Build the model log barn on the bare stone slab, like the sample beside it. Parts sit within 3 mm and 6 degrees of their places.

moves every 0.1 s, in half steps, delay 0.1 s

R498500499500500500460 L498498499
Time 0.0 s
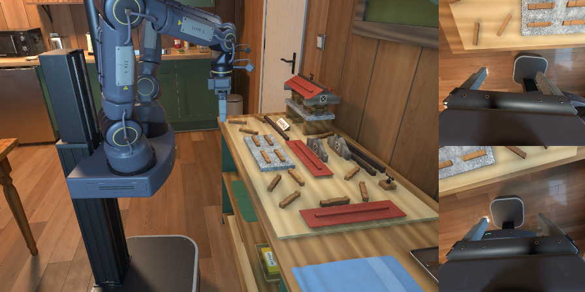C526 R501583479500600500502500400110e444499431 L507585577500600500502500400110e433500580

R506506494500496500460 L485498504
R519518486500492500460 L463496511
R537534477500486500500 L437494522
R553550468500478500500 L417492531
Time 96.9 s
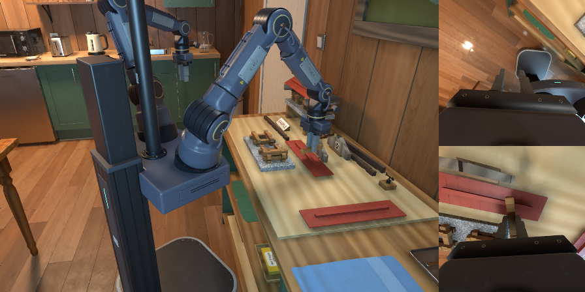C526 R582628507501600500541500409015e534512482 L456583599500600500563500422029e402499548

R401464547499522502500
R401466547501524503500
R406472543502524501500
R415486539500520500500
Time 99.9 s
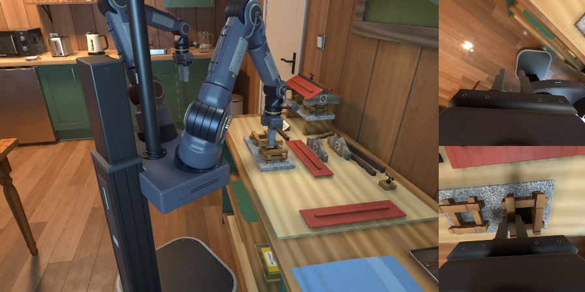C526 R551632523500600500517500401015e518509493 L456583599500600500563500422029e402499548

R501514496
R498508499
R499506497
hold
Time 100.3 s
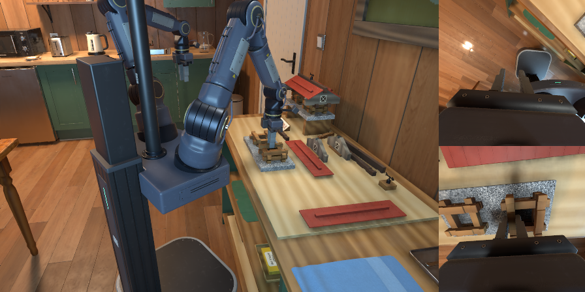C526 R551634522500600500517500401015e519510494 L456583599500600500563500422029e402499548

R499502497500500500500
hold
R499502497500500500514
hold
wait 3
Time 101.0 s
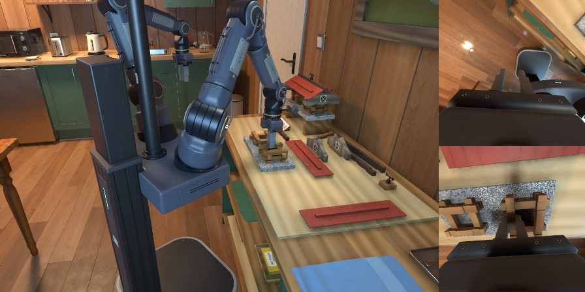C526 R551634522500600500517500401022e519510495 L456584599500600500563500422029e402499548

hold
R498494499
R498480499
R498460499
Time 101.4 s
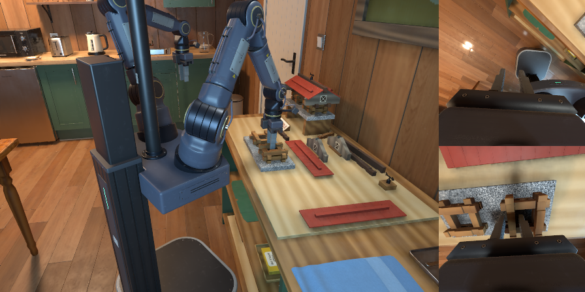C526 R551634522500600500517500401029e518509494 L456583599500600500563500422029e402499548

R498442499
R499434497
R499440497
R501454498
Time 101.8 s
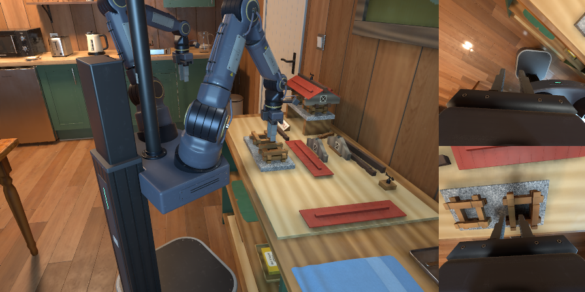C526 R551622522500600500517500401029e513503486 L456583599500600500563500422029e402499548

R500474500e486492493
R501486498
hold
hold
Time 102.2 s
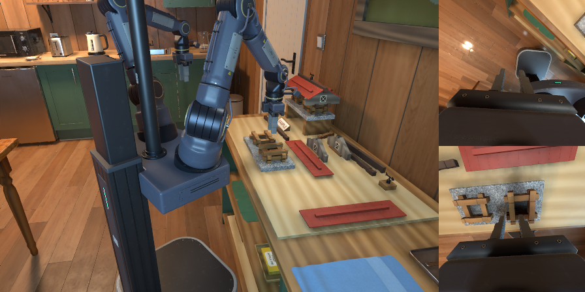C526 R551617522500600500517500401029e511502485 L456584599500600500563500422029e402499548

hold
R498498499 B500501504
B499503515
B498505532
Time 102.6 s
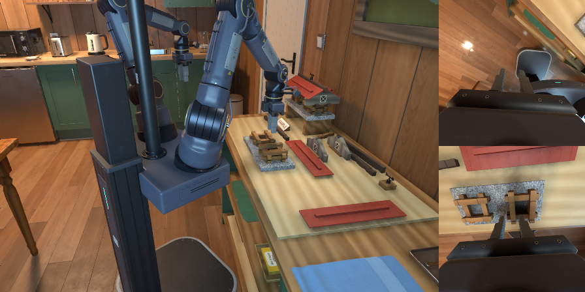C526 R550617524500600500518500402029e511502486 L454583600500600500564500423029e400499548

B497508548
B497511559
B497512566
R498500499 B496512570
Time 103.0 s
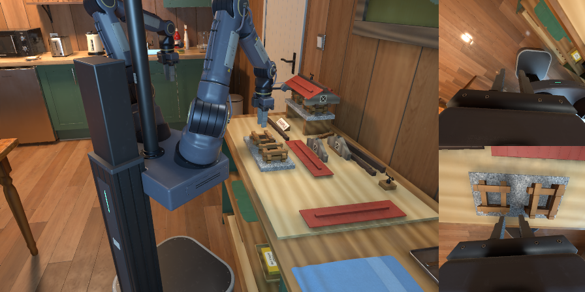C526 R538617543500600500534500406029e506502499 L431583602500600500576500435029e387499542

B496512568
B496511563
B497509554
B498507540
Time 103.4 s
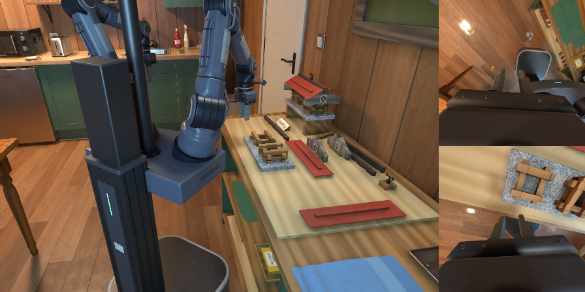C526 R522617562500600500551500414029e498502512 L406584600500600500586500449029e374499533

B499504523
B500501511
B503498515
B506497529
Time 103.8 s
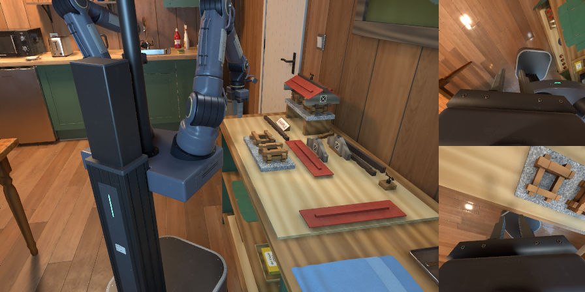C526 R517617567500600500555500417029e497502516 L399583598500600500589500454029e371499530

B508495546
B510495558
B511494568
B512494571
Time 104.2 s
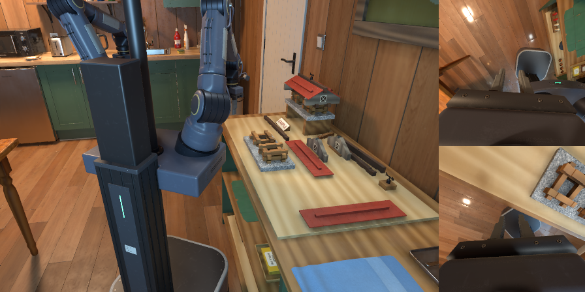C526 R508617582500600500568500427029e495502528 L386583594500600500595500469029e369499521

B511493567
B511494562
B509495552
B506497537
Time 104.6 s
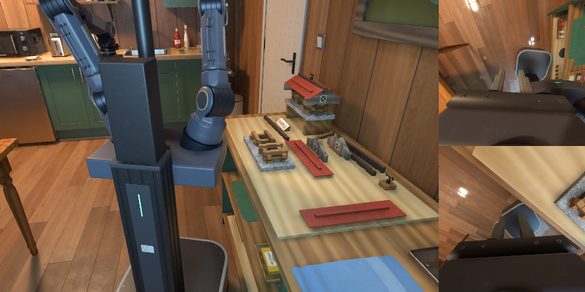C526 R494617596500600500580500440029e492502541 L372583586500600500599500487029e369499512

B503498519
hold
hold
hold
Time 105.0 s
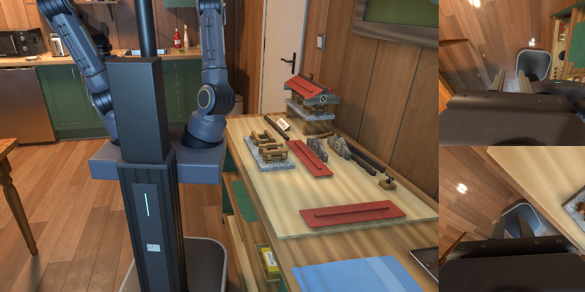C526 R491617598500600500582500443029e491502543 L370583584500600500600500490029e369499510

hold
R521502487501496498540
R541504475504490498540
R567508461507486497540
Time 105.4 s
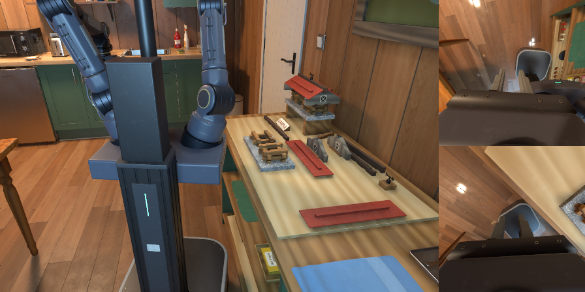C526 R495618596501600501584500446029e493501542 L370584584500600500600500490029e369499510

R586510452508482496540
R597512445509480494540
R599514443511478495540
R597514442511478495540
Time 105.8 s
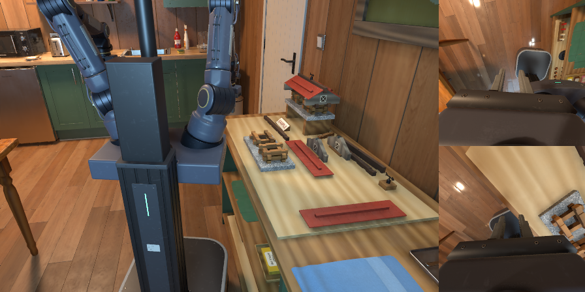C526 R515620586503600508591500458034e506499534 L370583584500600500600500490029e369499510

R596512444511478495540
R597512445511478495540
R597512445509480497540
R599512443509478497540
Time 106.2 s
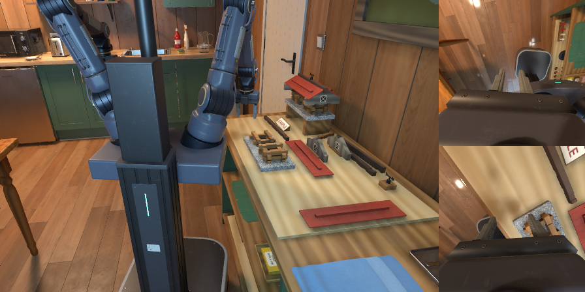C526 R535623574504599516596501473071e519499525 L370583584500600500600500490029e369499510

R592512446509478497539
R591512451509480497500
R590512457509480497500
R590514464509480497500
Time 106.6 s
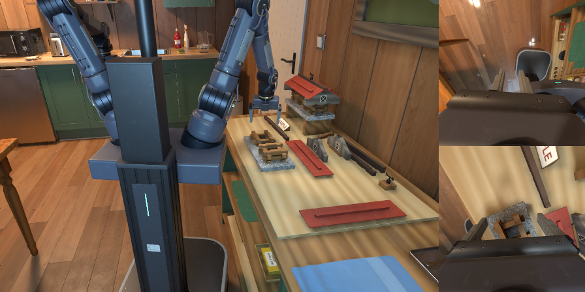C526 R554626565502597524599501488110e529502518 L370583584500600500600500490029e369499510

R592514471511478498500
R599514478513476499500
R605514487513474499500
R609516496513472499500e564544524
